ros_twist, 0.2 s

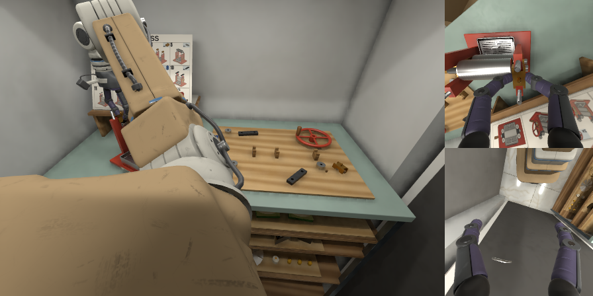R 346 -216 298, 0 0 -100, 0 100 0, 126, tips 0 -74 146, 0 74 147. L -192 739 178, 1 -1 -100, -76 65 -1, 17, tips 0 17 146, 0 -16 146. Base. Head 80 36. Camera 44 89 479, 14 79 -59, 99 -17 0

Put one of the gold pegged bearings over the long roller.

right_twist: {linear: {x: 0.000, y: 0.000, z: 0.000}, angular: {x: 0.00, y: 0.00, z: 0.00}}
right_gripper: {position: 0.126}
right_thumb: {thumb_x: 0.000, thumb_y: 0.000, thumb_z: 0.000}
right_index: {index_x: 0.000, index_y: 0.000, index_z: 0.000}
left_twist: {linear: {x: 0.001, y: -0.003, z: -0.022}, angular: {x: 0.00, y: 0.00, z: 0.00}}
left_gripper: {position: 0.002}
left_thumb: {thumb_x: 0.000, thumb_y: 0.000, thumb_z: 0.000}
left_index: {index_x: 0.000, index_y: 0.000, index_z: 0.000}
cmd_vel: {linear: {x: 0.000, y: 0.000}, angular: {z: 0.00}}
head: {pan: 0.00, tilt: 0.00}
